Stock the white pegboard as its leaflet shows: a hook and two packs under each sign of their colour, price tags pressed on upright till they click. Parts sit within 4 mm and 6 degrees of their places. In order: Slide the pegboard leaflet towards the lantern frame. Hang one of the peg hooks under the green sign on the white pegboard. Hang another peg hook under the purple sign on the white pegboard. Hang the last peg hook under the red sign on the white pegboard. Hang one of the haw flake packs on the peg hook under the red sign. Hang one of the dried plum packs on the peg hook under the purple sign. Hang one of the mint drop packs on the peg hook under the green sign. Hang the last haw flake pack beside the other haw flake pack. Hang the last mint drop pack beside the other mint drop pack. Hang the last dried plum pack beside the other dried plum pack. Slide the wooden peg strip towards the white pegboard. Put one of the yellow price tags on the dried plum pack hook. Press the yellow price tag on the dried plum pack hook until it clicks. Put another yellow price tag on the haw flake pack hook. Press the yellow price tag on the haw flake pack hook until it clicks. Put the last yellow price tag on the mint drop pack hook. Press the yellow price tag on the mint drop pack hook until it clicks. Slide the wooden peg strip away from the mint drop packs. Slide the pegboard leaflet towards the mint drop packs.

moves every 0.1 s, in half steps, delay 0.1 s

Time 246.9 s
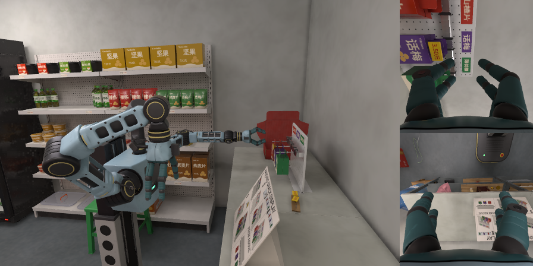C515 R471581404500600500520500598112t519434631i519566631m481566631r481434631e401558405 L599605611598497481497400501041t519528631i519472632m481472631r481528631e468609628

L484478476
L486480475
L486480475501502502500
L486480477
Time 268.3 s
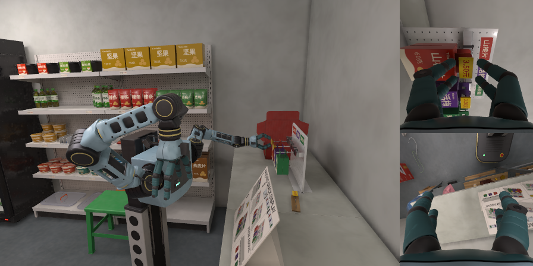C515 R478580403500600500542500591112t519434631i519566631m481566631r481434631e411556420 L618625642598497481497400501036t519526631i519474631m481475631r481526631e494602632

L512498497
hold
L502498499
hold
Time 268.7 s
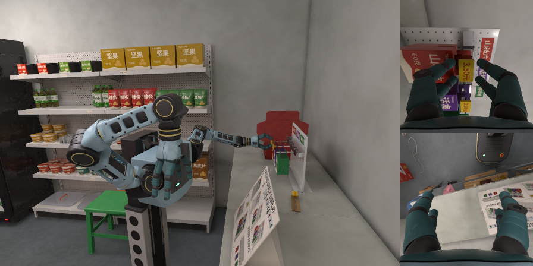C515 R479580403500600500542500591112t519434631i519566631m481566631r481434631e411556420 L620625641598497481497400501036t519526631i519474631m481475631r481526631e496603632

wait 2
Lt500495500i500506500m500505500r500495500
hold
Lt500495500m500505500
Lt500495500i500506500m500505500r500495500
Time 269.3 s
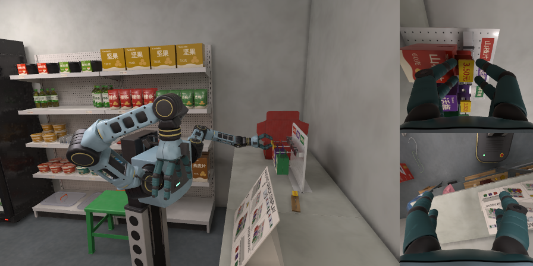C515 R479580403500600500542500591112t519434631i519566631m481566631r481434631e411556420 L620625642598497481497400501032t519524631i519476631m481476631r481524631e496603632

Lt500495500i500503500m500502500r500495500
Lt500499500i500502500m500501500r500499500
Lt500492497i500514495m500513496r500488496
Lt500484493i500526488m500525489r500477490
Lt500479490i500533482m500533483r500469484
Li500532484
